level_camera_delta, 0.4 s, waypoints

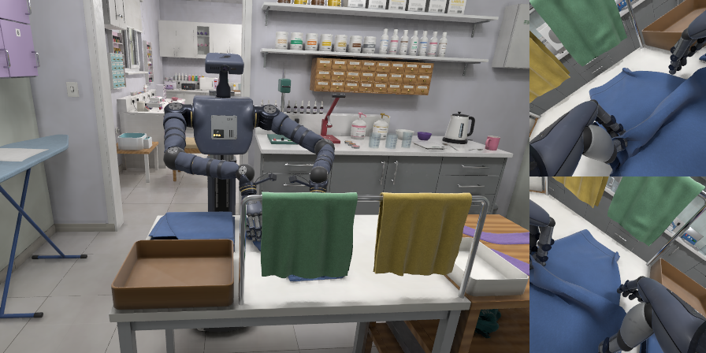R 3 566 1099, 14 99 -2, 18 -4 -98, 89, tips 15 -5 124, 21 99 126, 4 99 126, -13 100 122, -28 98 106. L 189 575 1121, -14 99 -3, -4 2 100, 1, tips 17 -35 124, 22 -50 126, 4 -52 124, -12 -47 122, -28 -49 110. Base. Camera 614, 1 31 95, 100 -4 0

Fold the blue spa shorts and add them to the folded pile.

R512505499500500501485t500506501i500491500m501491500r500490500l500494502 L500500500500500500499t503469486i497520491m500505497r500500500l500500500 B500500500
